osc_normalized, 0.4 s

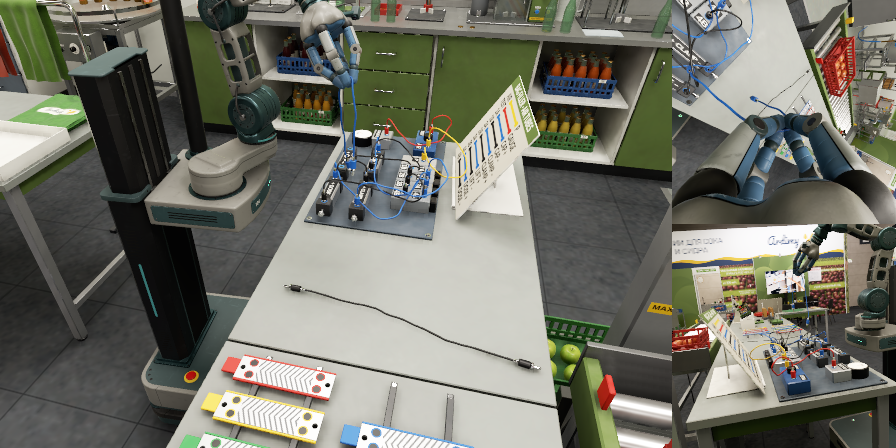R 425 -66 1252, 47 -45 -76, -10 -88 46, 1, tips 0 -9 161, 11 0 161, 0 11 160, -11 0 160. Base. Camera 572 -1043 1584, -14 80 -59, 99 17 -1

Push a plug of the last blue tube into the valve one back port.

[0.000, 0.000, 0.000, 0.000, 0.000, 0.000, 1.00, 0.000, 0.000, 0.000, 0.000, 0.000, 0.000, 0.000, 0.000, 0.000, 0.000, 0.000, 0.000, 0.000, 0.000, 0.000]
